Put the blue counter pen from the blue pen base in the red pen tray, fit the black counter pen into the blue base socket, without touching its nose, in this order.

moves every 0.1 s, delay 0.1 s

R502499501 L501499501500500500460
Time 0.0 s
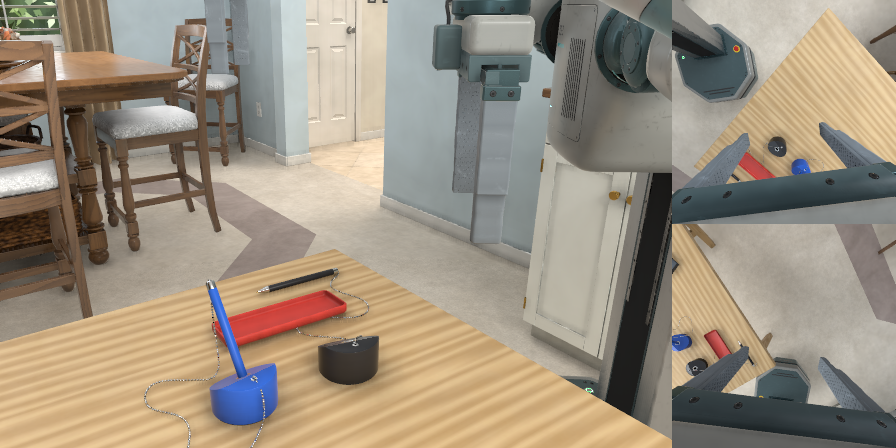C521 R459522491500600500508500600128e518468551 L534545382500600500492500400128e592514334

L495501500501501501460
L485505498501503502460
R501499501 L474509495504507504460
L464512493507511507469
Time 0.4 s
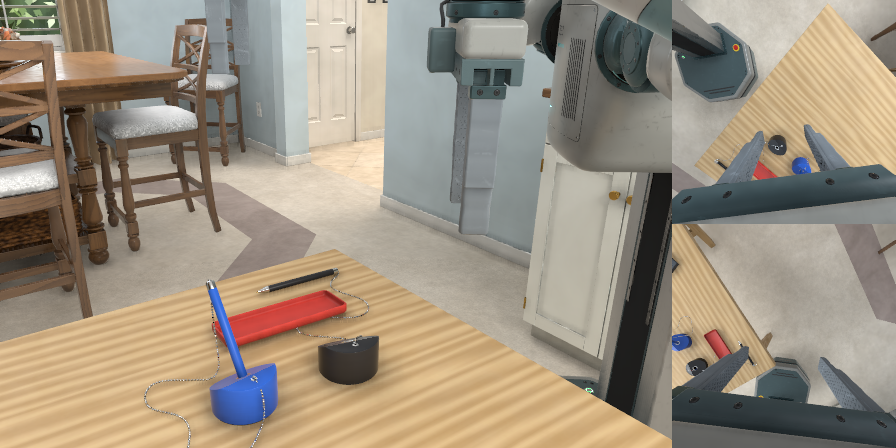C521 R459522491500600500508500600128e518468551 L531546382500600501490501400058e592514334

L458514493509515510500
L455515492510517513500
L453516492510519514500
L453516492510519515500
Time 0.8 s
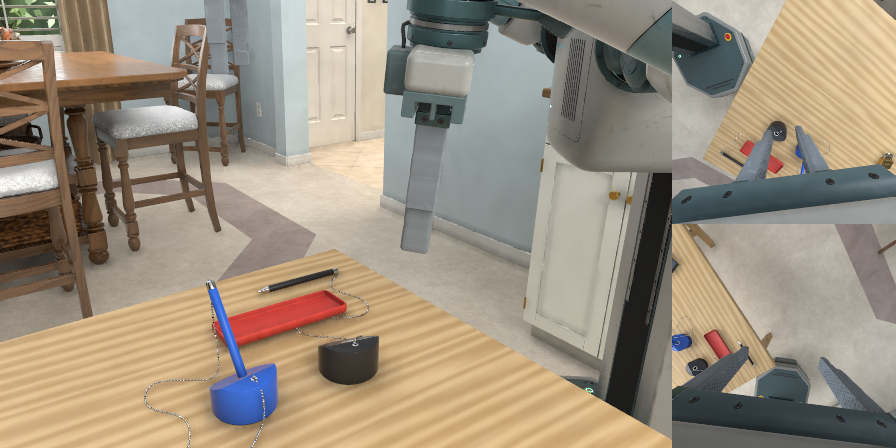C521 R459522491500600500508500600128e518468551 L519551380491599511475509404042e592517334

L452516492509519516500
L452517493509519517500
L452518493508519518500e499516502
L452519494508519519500e499514502
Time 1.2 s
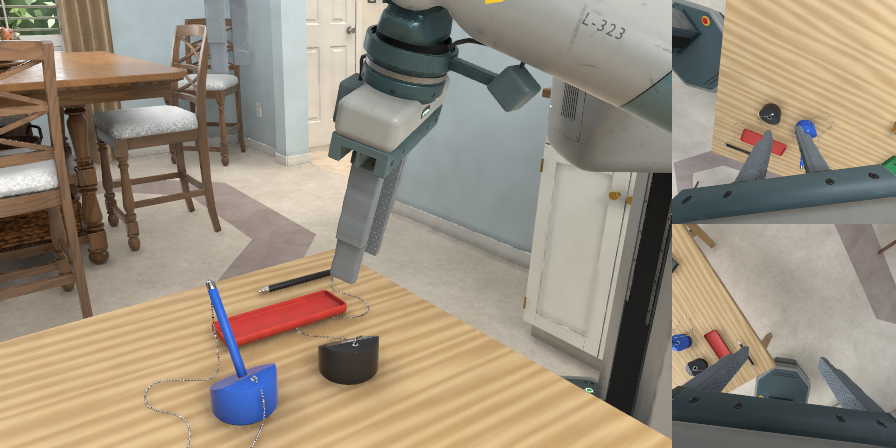C521 R459522491500600500508500600128e518468551 L504556377480595525454513412042e592523334

L453520496507518519500
L455522498507517520500
L457524501506516520500
L459527505506515520500
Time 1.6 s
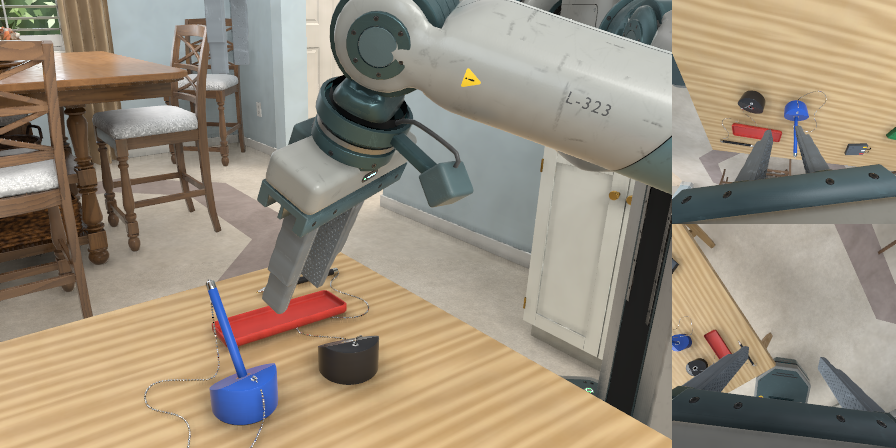C521 R459522491500600500508500600128e518468551 L489563376469588537436509424042e591526335

L465527508504512517500
L473524511503509512500
L482517510
L491510507
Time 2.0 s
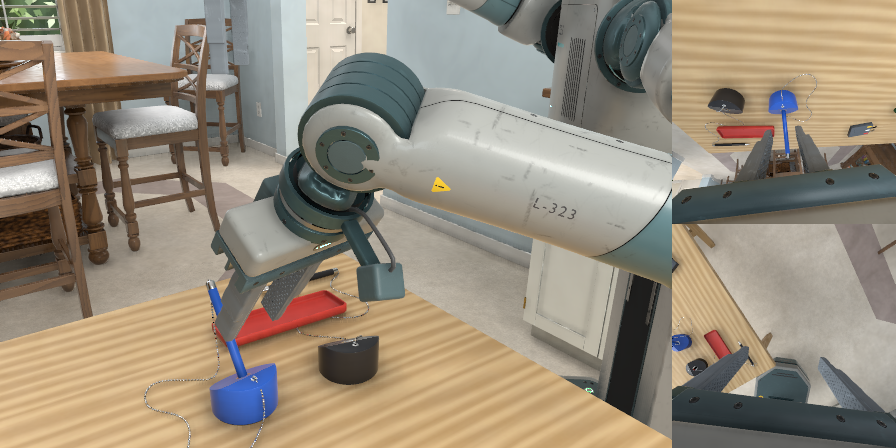C521 R459522491500600500508500600128e518468551 L479572377461580546425502433042e588536337

hold
hold
L501499501500500501500
hold
